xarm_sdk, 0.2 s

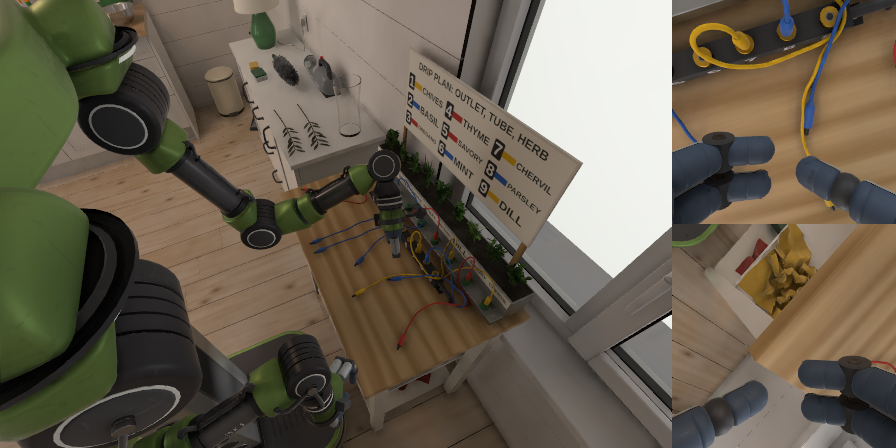R 272 -211 841, 44 22 -87, 52 73 44, 18, tips 0 -18 129, 12 17 130, -12 17 131. L 526 48 884, 10 -6 -99, -38 -93 2, 13, tips 0 16 130, 12 -14 131, -12 -14 130. Base. Camera 243 -390 1608, 18 62 -77, 92 -38 -9
right.set_servo_cartesian([271.5, -210.8, 840.9, 153.0, 12.1, 138.4])
right.set_gripper_position(121)
right.move_thumb(0.0, -18.2, 129.5)
right.move_index(11.5, 16.8, 130.3)
right.move_middle(-11.5, 17.0, 130.5)
left.set_servo_cartesian([525.6, 48.1, 884.0, 179.0, -6.3, -22.2])
left.set_gripper_position(87)
left.move_thumb(0.0, 15.7, 129.7)
left.move_index(11.5, -14.1, 130.7)
left.move_middle(-11.5, -14.4, 130.4)
base.move(0.0, 0.0, 0.0)

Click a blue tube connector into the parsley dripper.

right.set_servo_cartesian([271.6, -210.9, 840.8, 152.9, 12.1, 138.4])
right.move_thumb(0.0, -17.7, 129.2)
right.move_index(11.5, 16.6, 130.3)
right.move_middle(-11.5, 16.4, 130.5)
left.set_servo_cartesian([525.9, 0.1, 881.2, 180.2, 3.3, -22.2])
left.set_gripper_position(117)
left.move_thumb(0.0, 17.7, 129.6)
left.move_index(11.5, -16.6, 130.8)
left.move_middle(-11.5, -16.8, 130.4)
base.move(0.0, 0.2, 0.0)
